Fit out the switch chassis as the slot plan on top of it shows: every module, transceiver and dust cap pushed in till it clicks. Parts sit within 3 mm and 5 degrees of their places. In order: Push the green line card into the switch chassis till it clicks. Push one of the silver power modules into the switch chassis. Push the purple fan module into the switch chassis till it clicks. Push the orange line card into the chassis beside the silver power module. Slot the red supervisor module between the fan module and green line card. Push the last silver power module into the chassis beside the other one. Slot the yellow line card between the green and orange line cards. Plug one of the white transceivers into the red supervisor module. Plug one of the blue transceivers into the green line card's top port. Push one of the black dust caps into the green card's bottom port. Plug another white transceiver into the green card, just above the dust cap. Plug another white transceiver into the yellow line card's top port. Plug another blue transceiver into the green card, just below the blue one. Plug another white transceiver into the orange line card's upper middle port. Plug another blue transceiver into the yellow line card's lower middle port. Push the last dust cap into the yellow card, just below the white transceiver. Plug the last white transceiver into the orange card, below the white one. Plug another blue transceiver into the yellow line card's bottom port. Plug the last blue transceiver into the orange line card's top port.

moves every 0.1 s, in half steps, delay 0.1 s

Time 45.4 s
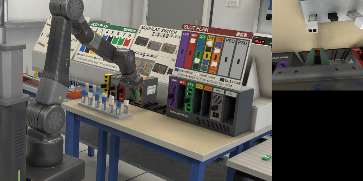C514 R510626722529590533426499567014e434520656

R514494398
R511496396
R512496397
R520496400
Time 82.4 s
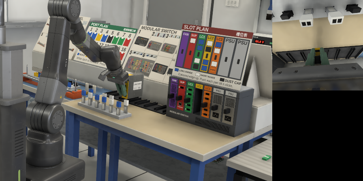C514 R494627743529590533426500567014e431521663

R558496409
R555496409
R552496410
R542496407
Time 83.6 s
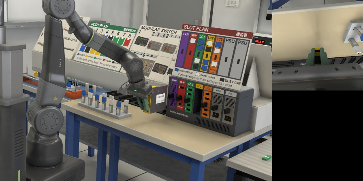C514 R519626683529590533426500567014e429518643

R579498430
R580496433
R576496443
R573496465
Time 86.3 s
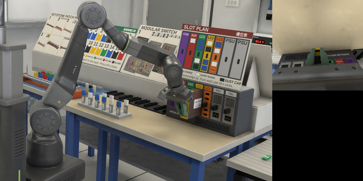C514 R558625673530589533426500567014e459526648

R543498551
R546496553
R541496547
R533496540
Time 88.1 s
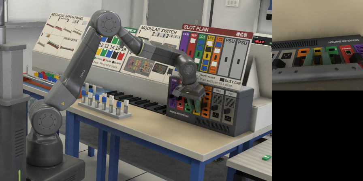C514 R573625690530589533426500567030e472533657

hold
R497500501
R481500482
R462500464
R444496457499500502500
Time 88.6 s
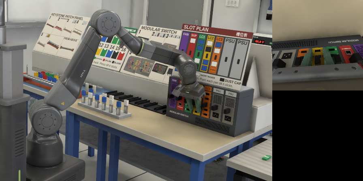C514 R572625689530589533426500567030e471533656

R436496466494500505500
R426494491488500511500
R417492518482500516500
R406488538476500520500
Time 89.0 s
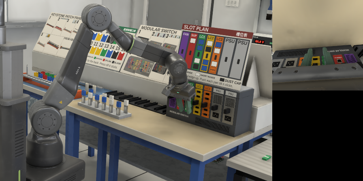C514 R559625682527592530426500567030e461528653

R399486545474500524500
R392486548473500525500
R391486546472500527500
R391486546472500527500
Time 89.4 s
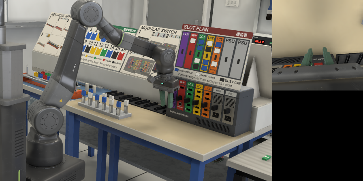C514 R538622691512599512426500567030e452525657

R392484548472500527500
R392484548473500525500
R395484547473500525500
R403486543476500525500
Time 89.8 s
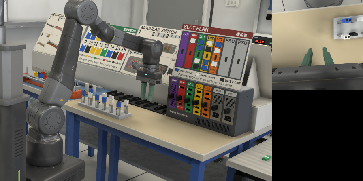C514 R516619701493599492426501567030e446524662

R416490537478500521500
R439502526484500516500
R462512517490500510500
R483510508
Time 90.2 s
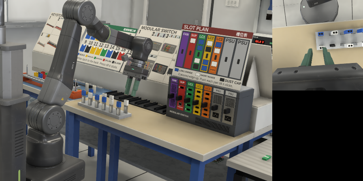C514 R498618709480595476426501567030e445525668

hold
hold
hold
hold
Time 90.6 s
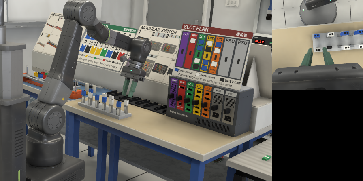C514 R496619710478594475426500567030e445526670

hold
R499500497
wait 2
R498498499
hold
R498506499
R497518498
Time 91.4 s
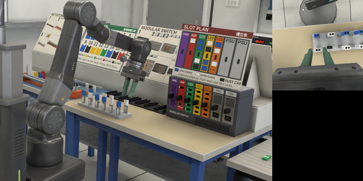C514 R496619710478594475426500567030e445526670

R497528498
R498528499
R498526499
R498522499
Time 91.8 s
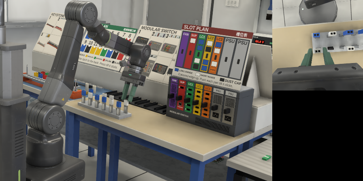C514 R496625710478594475426500567030e446527671

R498514499
R498506499
hold
hold
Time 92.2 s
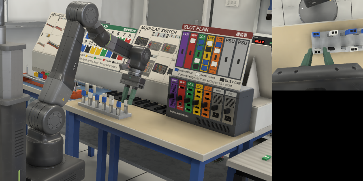C514 R496628710478594475426500567030e447528673

R498498499500500500470
hold
hold
hold
hold
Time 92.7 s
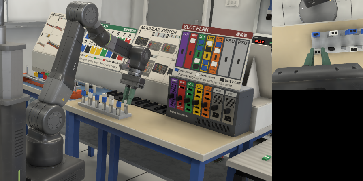C514 R496628710477594475426500567019e447528673

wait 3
R499474497
R501448498503500499500
R509444494509500494500
R517458490513500487500
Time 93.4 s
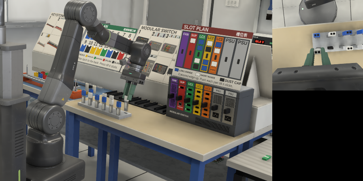C514 R497621710478595476426500567018e446526670

R525474485520500482500
R531486483525500478500
R535492478527500475500
R536492479528500473500
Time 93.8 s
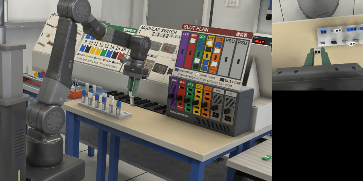C514 R503616706491599491426499567018e440523662

R536490479529500471500
R537490482529500471500
R535490480529500471500
R536488479530500474500
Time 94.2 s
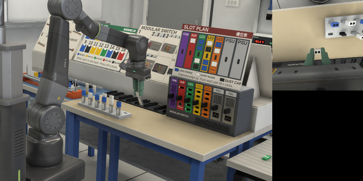C514 R511615702511599513426500567018e433520651

R536488479530500474500
R538488480528500473500
R536488479528500473500
R536486479529500471500
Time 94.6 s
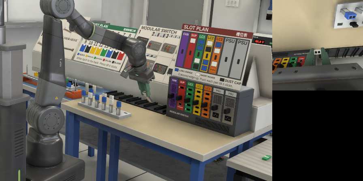C514 R519612698530590533426500567018e427518644

R535486480529500471500
R535484480530500474500
R535486478530500474500
R535486478528500473500
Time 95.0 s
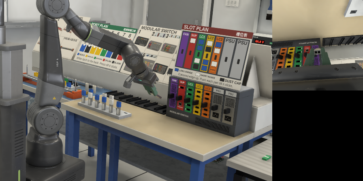C514 R527609694546573551426500567018e424518640

R535484478528500473500
R534484479529500476500
R532484481529500476500
R532482485526500476500
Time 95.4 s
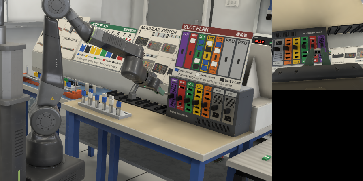C514 R534607689558551564426499567018e426518640

R539484503519500479500
R544490520515500486500
R539496532
R529498529
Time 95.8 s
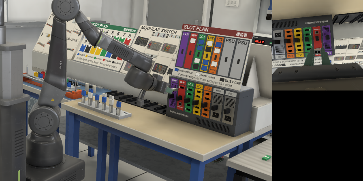C514 R543604690563535569426500568018e436519640

R514496519
hold
R497498501
hold
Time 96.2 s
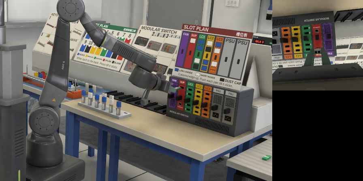C514 R546604693563534569426500567018e440520641

hold
R501498506
R504498508501500498500
R506500509
R507500507
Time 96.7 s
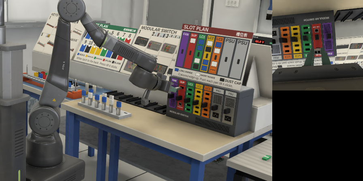C514 R547604694563534570426500567018e441520641

R506500509
R504500508
R504500508
R506498509
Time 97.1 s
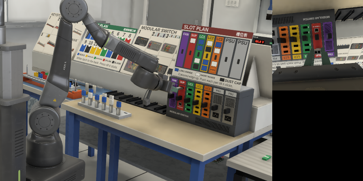C514 R548604696563534570426500567018e442520642

R506498509
R506498509
R506498509
R506498509
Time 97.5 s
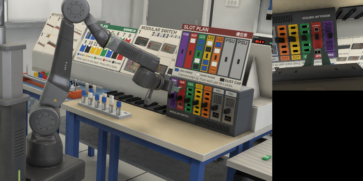C514 R550604698563534570426500567018e444521642

R505500506
R505500506
R507498507
R506498509
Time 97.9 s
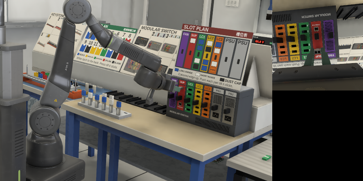C514 R552604699563534570426500567018e445521643

R506498509
R508498510
R508500510
R508500510
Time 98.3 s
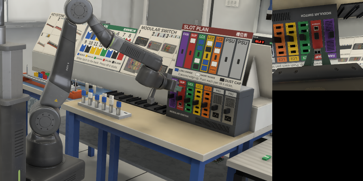C514 R553604701563534570426500567018e447522644

R508500510
R511498512
R511500515
R513500516
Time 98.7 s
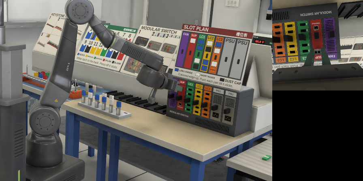C514 R554604702563534570426500567018e448522644

R513500513
R511500512
R511500512
R511500515
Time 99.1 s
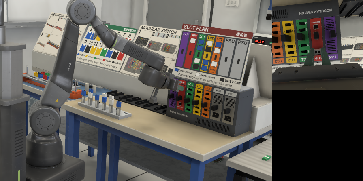C514 R556604704563534570426500567018e449522645

R511500515
R510500514
R508500510
hold
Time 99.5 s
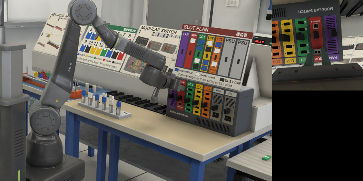C514 R557604705563534570426500567018e450523646

hold
R504500505
R501500503501500498515
R501500503501500498512
hold
R501500503
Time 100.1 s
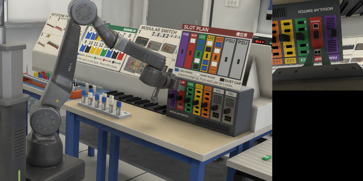C514 R557604705564533570426500567018e450523646

hold
hold
R493498495
R480498479
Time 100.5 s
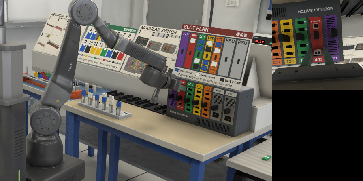C514 R557604706564533570426500567030e451523646

R463498462499500502500
R451498454496500502500
R446502458494498505500
R448508477487498513500
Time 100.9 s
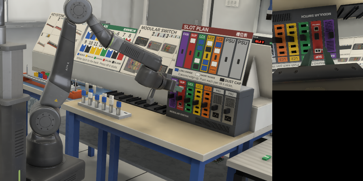C514 R551604699563535569426500567030e445521643

R453510494480500518500
R455512506475500522500
R454514507471500524500
R451512508470502526500
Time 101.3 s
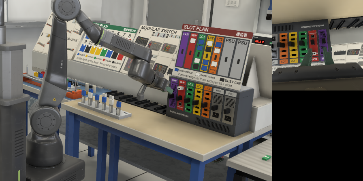C514 R540607696557550565425500567030e434519642

R451510508470502526500
R452512506470500526500
R451514505470500526500
R449512504470502526500
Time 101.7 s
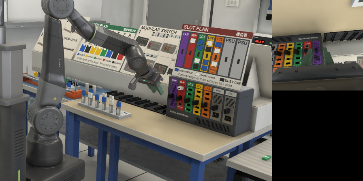C514 R530609698546573551425500567030e428518642

R449512504470502526500
R449510504472500527500
R449510504472500527500
R449510504472500527500
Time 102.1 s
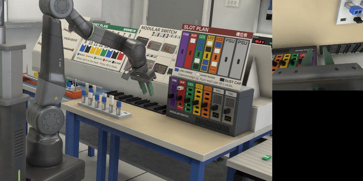C514 R519612698530589533426500567030e427518643

R449510504472500527500
R449508504473500525500
R446508504473500525500
R446506504470500526500
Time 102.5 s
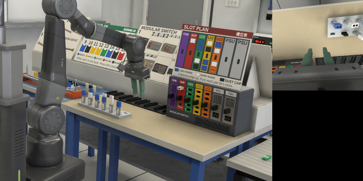C514 R509614699512598514426500567030e429519647

R449506504472500527500
R449506504472500527500
R449506504472500527500
R452506503474500524500
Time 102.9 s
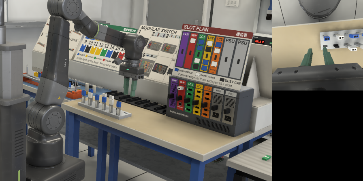C514 R498615700494600493426500567030e433520654

R460508502478500521500
R470512501484500516500
R480518501490500510500
R489514498
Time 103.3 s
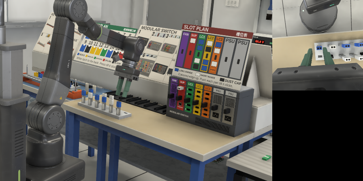C514 R489617701479595477426500567030e437522661

hold
hold
R500498500
hold
hold
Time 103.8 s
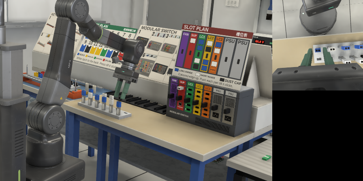C514 R488619701477594475426500567030e438522662

R498512499
R500526500
R500530500
R498528499
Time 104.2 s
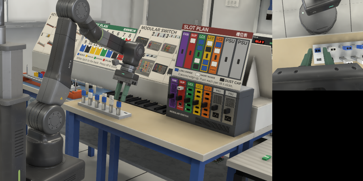C514 R488623701477594475426500567030e439523663

R498524499
R498520499
hold
R498504499
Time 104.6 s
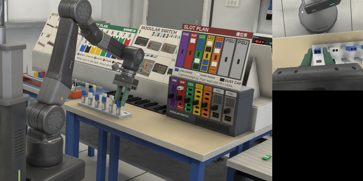C514 R488628701477594475426500567030e441524665

hold
R498500499500500500470
R498498499
hold
hold
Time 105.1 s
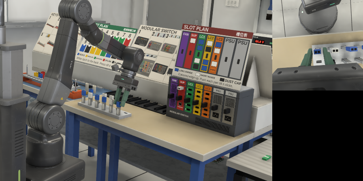C514 R488628701477594475426500567030e441524665

hold
hold
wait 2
R498476499
R501452498501500498500
